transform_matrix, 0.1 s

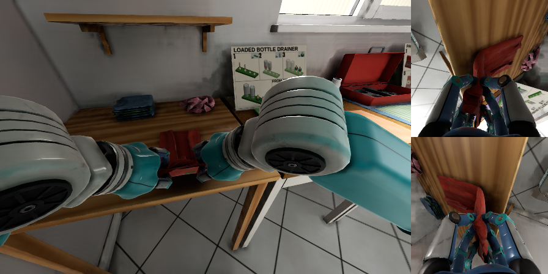R 369 -60 841, 56 28 -78, -69 68 -25, 10, tips 0 -12 121, 9 0 121, 0 11 121, -11 0 121. L 369 41 841, 56 -27 -78, 69 68 26, 9, tips 0 11 121, 11 0 121, 0 -11 121, -11 0 121. Base. Head -11 37. Camera 161 -17 1077, 78 -16 -60, -20 -98 0
right matrix: -0.458 -0.690 0.560 0.369 -0.680 0.678 0.279 -0.060 -0.573 -0.253 -0.780 0.841; gripper: 0.010; thumb: 0.000 -0.012 0.121; index: 0.009 0.000 0.121; middle: 0.000 0.011 0.121; ring: -0.011 0.000 0.121
left matrix: -0.462 0.688 0.560 0.369 0.681 0.680 -0.273 0.041 -0.568 0.255 -0.782 0.841; gripper: 0.009; thumb: 0.000 0.011 0.121; index: 0.011 0.000 0.121; middle: 0.000 -0.011 0.121; ring: -0.011 0.000 0.121
base: 0.000 0.000 0.000
head: -0.200 0.649

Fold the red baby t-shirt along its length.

right matrix: -0.525 -0.715 0.461 0.383 -0.680 0.678 0.277 -0.060 -0.511 -0.168 -0.843 0.848; gripper: 0.000; thumb: 0.000 -0.009 0.119; index: 0.003 0.000 0.117; middle: 0.000 0.003 0.118; ring: -0.004 0.000 0.117
left matrix: -0.526 0.712 0.465 0.384 0.678 0.681 -0.276 0.042 -0.513 0.170 -0.841 0.849; gripper: 0.000; thumb: 0.000 0.008 0.120; index: 0.007 0.000 0.119; middle: 0.000 -0.003 0.118; ring: -0.004 0.000 0.118
